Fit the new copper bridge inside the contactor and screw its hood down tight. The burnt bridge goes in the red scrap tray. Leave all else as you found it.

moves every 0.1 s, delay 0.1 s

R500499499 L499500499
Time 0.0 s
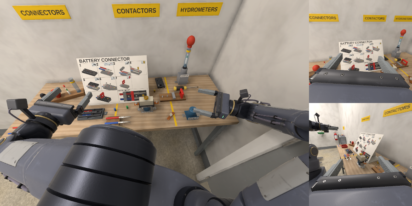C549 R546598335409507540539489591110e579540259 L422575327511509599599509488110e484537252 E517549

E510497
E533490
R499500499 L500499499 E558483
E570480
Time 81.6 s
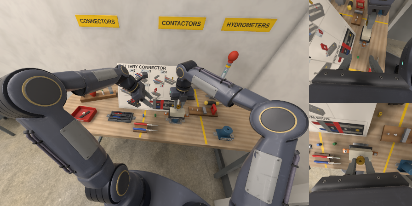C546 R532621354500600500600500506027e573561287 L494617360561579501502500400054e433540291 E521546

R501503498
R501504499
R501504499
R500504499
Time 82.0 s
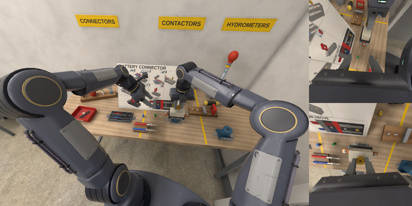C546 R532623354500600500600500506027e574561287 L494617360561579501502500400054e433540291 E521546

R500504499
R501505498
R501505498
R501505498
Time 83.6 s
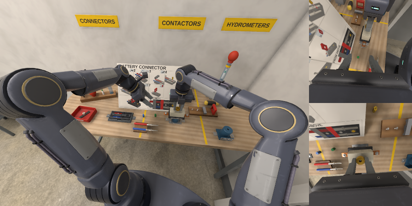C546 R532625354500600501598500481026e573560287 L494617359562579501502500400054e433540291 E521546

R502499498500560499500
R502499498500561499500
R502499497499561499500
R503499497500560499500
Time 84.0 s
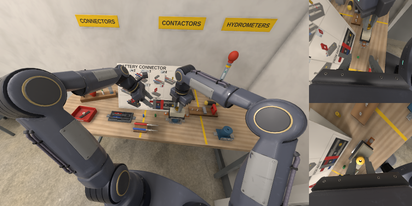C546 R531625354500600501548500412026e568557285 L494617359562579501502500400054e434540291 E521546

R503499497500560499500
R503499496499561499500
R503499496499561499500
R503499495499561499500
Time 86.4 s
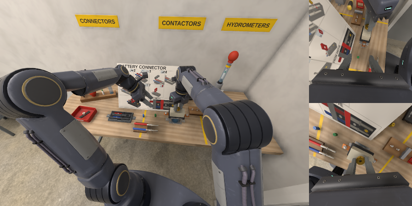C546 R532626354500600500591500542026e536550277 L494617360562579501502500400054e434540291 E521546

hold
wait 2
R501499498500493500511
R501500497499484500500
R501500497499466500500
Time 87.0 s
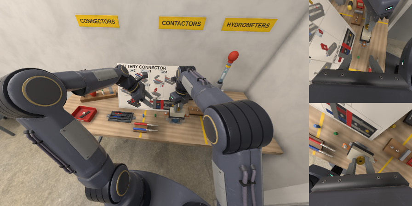C546 R532626354500600500587500549026e536550277 L494617360562579501502500400054e434540291 E521546

R500499498500450500500
R500499499500443500500
R501499499500440500500
R501499499500441500500
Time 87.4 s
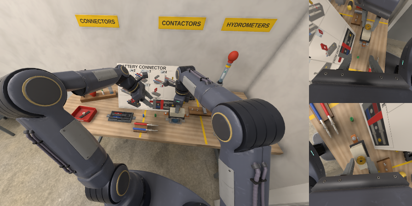C546 R532626354501600499532500595037e541549278 L494617360562579501502500400054e434540291 E521546

R500499498500440500500
R500499498499440501500
R501499499499440501500
R501499499500441501500
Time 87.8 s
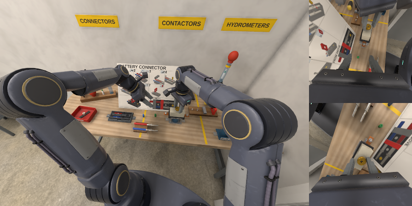C546 R532626354501600499446501584037e548549279 L494617360562579501502500400054e433540291 E521546

R500499499500440500500
R500499499500441500500
R500500499500442501500
R501500499500440501500
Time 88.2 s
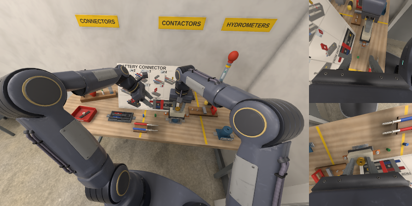C546 R532626354501600500401501511037e554551281 L494617360562579501502500400054e434540291 E521546

R501499499500440500500
R501499498499440500500
R500500498499441500500
R500500499500442501500
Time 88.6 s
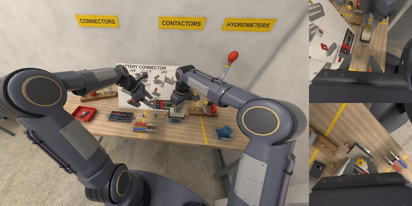C546 R532626354501600499430500429037e560552282 L494617360562579501502500400054e433540291 E521546

R500499499500442501500
R501499499500441500500
R500499499500439500500
R500499499500441501500
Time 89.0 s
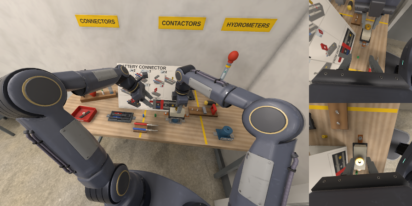C546 R532626354501600500511500401037e565555284 L494617360562579501502500400054e433540291 E521546

R501500499500442501500
R501500498500441500500
R500499498500440500500
R500499499500440500500
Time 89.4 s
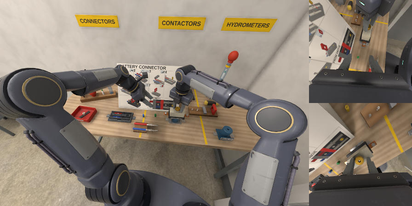C546 R532626354501600500584499446037e570558286 L494617360562579501502500400054e433540291 E521546

R500499499499445500500
R500500499500466500500
R501499499500488501500
hold
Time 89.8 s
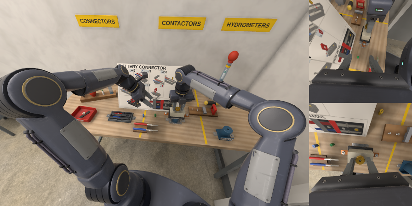C546 R532626354501600500600499507037e573561288 L494617360562579501502500400054e433540291 E521546

R500499499
hold
hold
R500499499500507500485
R501499499500517499500
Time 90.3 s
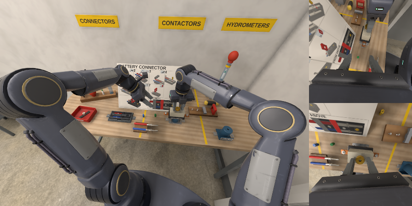C546 R532626354500600499600500507037e573561288 L494617360562579501502500400054e433540291 E521546

R501499499501534499500
R501500499501550500500
R500500498501558500500
R503500499500559499500
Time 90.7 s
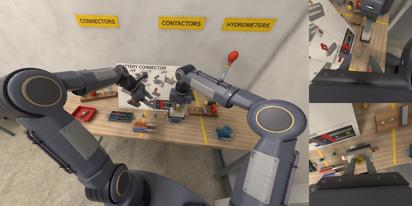C546 R531626354500600500592500460028e571559286 L494617360562579501502500400054e433540291 E521546

R503500498500560500500
R503500498500561500500
R504500498499559499500
R504500497499560499500
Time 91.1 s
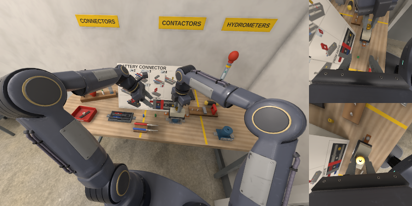C546 R531626354499600501526501404027e567555284 L494617359562579501502500400054e434540291 E521546

R504500496499561499500
R503500496499558499500
R502500496499558499500
R502500496499559499500
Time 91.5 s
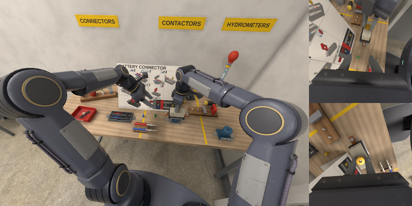C546 R532626354500600501441501419027e561553282 L494617359561579501502500400054e434540291 E521546

R502500496499559500500
R502500495499560500500
R502500495499559500500
R502500495499559500500
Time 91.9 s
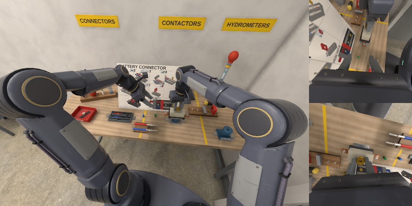C546 R532626354500600502400500495027e556550280 L494617359562579501502500400054e434540290 E521546

R502500495499559500500
R502500496499559500500
R501500496499560500500
R501500496499560500500
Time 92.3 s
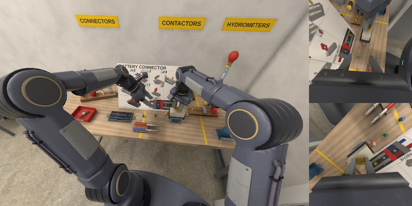C546 R532626354500600502433499574027e549549279 L494617359562579501502500400054e434540290 E521546

R501500496499559500500
R501500496499558500500
R501500496499559500500
R501500496499559500500
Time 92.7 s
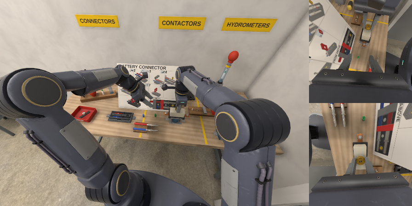C546 R532626354501600501516499599027e542549278 L494617359562579501502500400054e434540291 E521546

R501500496499560500500
R501500496499555500500
R501500496499534499500
R502500496499513499500
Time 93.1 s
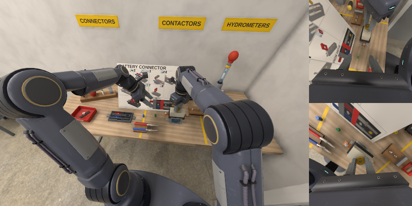C546 R532626354500600500586500552027e536550277 L494617359562579501502500400054e434540291 E521546

R502500496499502500500
hold
R501499499500500500500
hold
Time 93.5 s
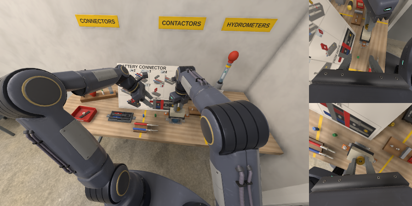C546 R532626354500600500591499541027e535550277 L494617359562579501502500400054e434540291 E521546

hold
hold
R501500497499492500510
R501500497499483500500
R501500497499466500500
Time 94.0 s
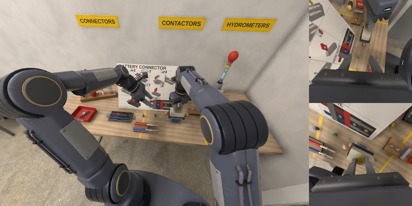C546 R532626354500600500589500545027e535550277 L494617360562579501502500400054e434540291 E521546

R501501497499449500500
R501501497499441500500
R501500498500441501500
R500499499500441501500
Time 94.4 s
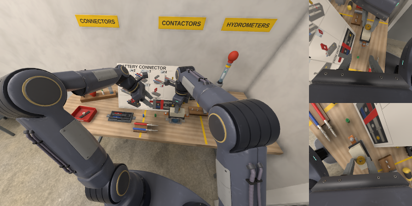C546 R532626354501600500542500591037e540549278 L494617360562579501502500400054e433540291 E521546

R500499499500442500500
R500500499500441500500
R501500499500441500500
R501499499499441500500
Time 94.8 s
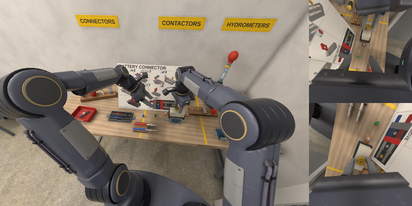C546 R532626354501600500466500594037e547549279 L494617360562579501502500400054e433540291 E521546

R500499498499442500500
R500499498500441501500
R501499499500440501500
R501499499500440500500
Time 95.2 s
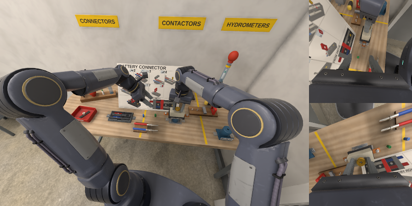C546 R532626354500600500403500522037e554550280 L494617360562579501502500400054e434540291 E521546

R500500499500441500500
R500499499500440500500
R501500499499441500500
R501499498499440500500
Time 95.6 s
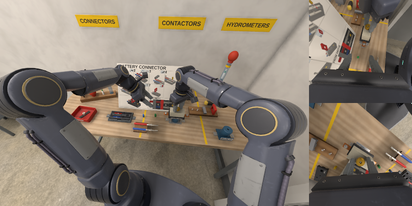C546 R532626354500600500421500438037e560552282 L494617360562579501502500400054e433540291 E521546

R500499499500441500500
R500499499500441500500
R500500499500440500500
R501500499500440501500
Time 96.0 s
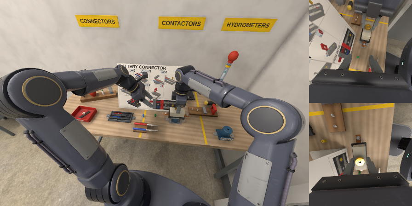C546 R532626354501600500499500400037e565555284 L494617360562579501502500400054e433540291 E521546

R501499498500441501500
R501499498500441500500
R500499499500440500500
R500500499500442500500
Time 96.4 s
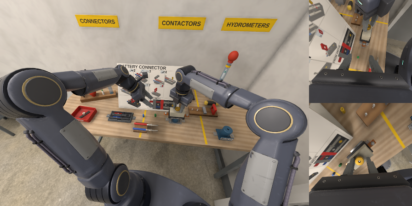C546 R532626354501600500578500437037e570558286 L494617360562579501502500400054e433540291 E521546

R500499499500444500500
R501499499500466500500
R500499499500488500500
hold
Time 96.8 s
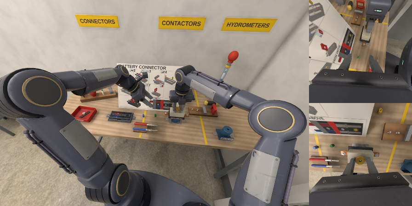C546 R532626354501600500600499505037e573561287 L494617360562579501502500400054e433540291 E521546

hold
R501500499500507500485
R501500499500517500500
R501499499500534500500
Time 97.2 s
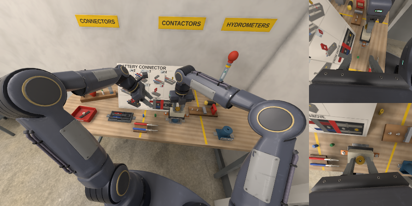C546 R532626354501600500600499503037e573561288 L494617360561579501502500400054e433540291 E521546

R501499499501550500500
R502499499501558500500
R502499499500560500500
R503499499500560500500
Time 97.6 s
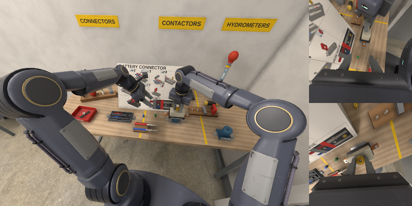C546 R531626354500600500581500441027e570558286 L494617360562579501502500400054e434540291 E521546

R503499498500560499500
R503499498500560499500
R504499497499559499500
R504499497499559499500
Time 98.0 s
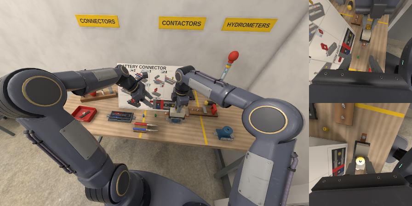C546 R531626354499600500504500400027e565555284 L494617359562579501502500400054e434540291 E521546

R504499496499560499500
R504499495499561499500
R503499495499560499500
R503499495499559499500
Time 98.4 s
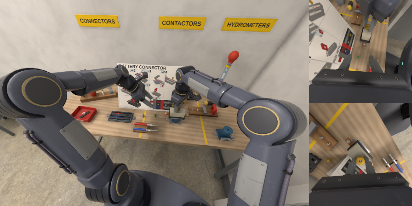C546 R532626354499600501425500434027e560552282 L494617359562579501502500400054e434540290 E521546

R502499496499561500500
R502499496499560500500
R501499496499559500500
R501499496499560500500
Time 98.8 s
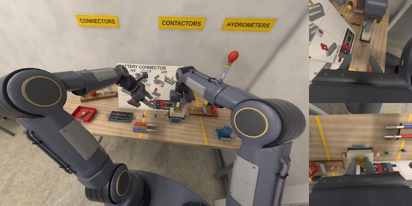C546 R532626354500600501400500506027e554550280 L494617359562579501502500400054e434540290 E521546

R501499496499561500500
R501499496499560500500
R501499496499559500500
R501499496499560500500
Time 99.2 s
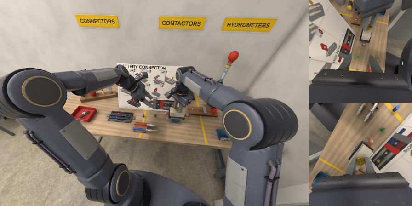C546 R532627354500600501451499587027e547549279 L494617359562579501502500400054e434540290 E521546

R501499496499559500500
R501499496499559500500
R501499496499561500500
R501499496499561499500
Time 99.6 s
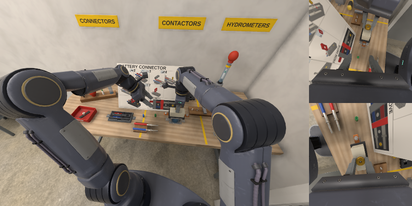C546 R532627354500600501537499593027e541549278 L494617359562579501502500400054e434540290 E521546

R501499496499556499500
R501499496499534500500
R501499497500513500500
hold
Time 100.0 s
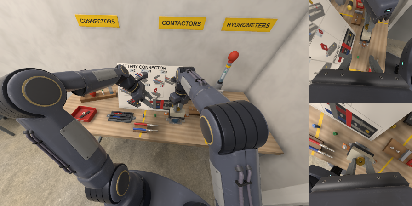C546 R532627354500600500590500544027e534550277 L494617359562579501502500400054e434540290 E521546

hold
R500499499500500500500
hold
hold
hold
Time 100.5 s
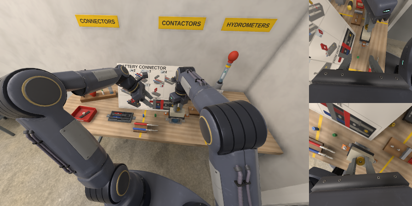C546 R532627354500600501591500542027e534550277 L494617360562579501502500400054e433540291 E521546

R501499497499493500510
R502499497499484500500
R502499496499466500500
R501499497500449500500
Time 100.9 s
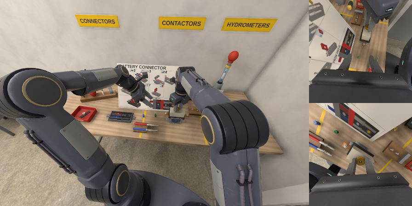C546 R532627354500600500582500557033e535550277 L494617360562579501502500400054e434540291 E521546

R501499499500442500500
R501499499500441500500
R501499499500441500500
R500499499500441500500
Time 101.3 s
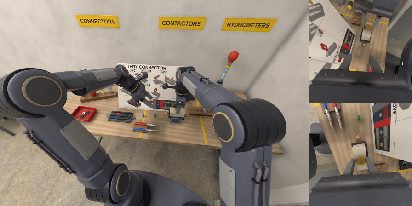C546 R532626354500600500511500599037e542549278 L494617360562579501502500400054e434540291 E521546

R500499499500440500500
R500499499500441501500
R501500498499440501500
R501500498500441500500
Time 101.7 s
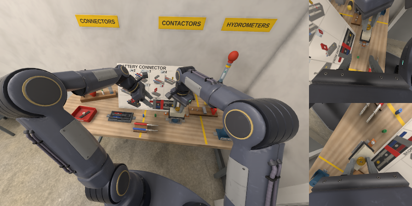C546 R532626354500600500429500570037e549549279 L494617360562579501502500400054e433540291 E521546

R500499499500442500500
R500499499500441500500
R501499499500441500500
R501499499500441500500
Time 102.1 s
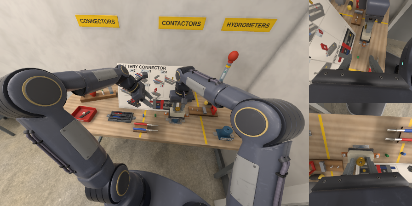C546 R532627354500600500401500488037e555551281 L494617360562579501502500400054e433540291 E521546

R500499499500442500500
R500500498500440500500
R501500498500441500500
R501499499500441500500
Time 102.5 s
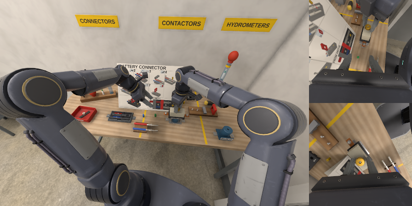C546 R532626354500600500446500416037e561553282 L494617360562579501502500400054e433540291 E521546

R500499499500441500500
R500499499500441500500
R501500499500440500500
R501500499500440500500
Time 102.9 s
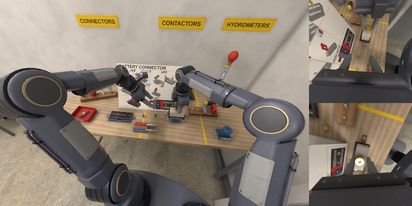C546 R532626354501600500532500405037e566555284 L494617360562579501502500400054e433540291 E521546

R500499499500441500500
R500499499500442500500
R501499499500441500500
R500499499500445501500
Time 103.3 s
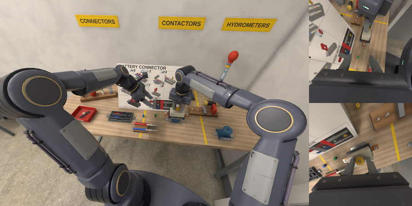C546 R532626354501600500594500465037e571559286 L494617360562579501502500400054e433540291 E521546

R500500498500465500500
R501500498500488500500
hold
hold
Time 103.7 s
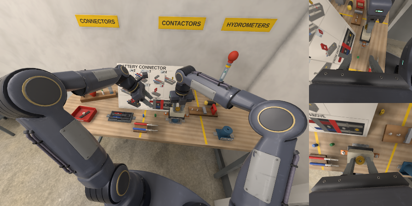C546 R532627354500600500600500507037e573561287 L494617360562579501502500400054e433540291 E521546

R500499499500507500486
R500499499500517500500
R500499499500535500500
R501499499500551500500
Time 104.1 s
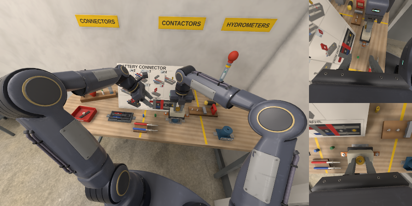C546 R532627354500600500599500488027e573560287 L494617360562579501502500400054e433540291 E521546

R502499499500557499500
R502499499500560499500
R503499499500561499500
R503499498500561499500
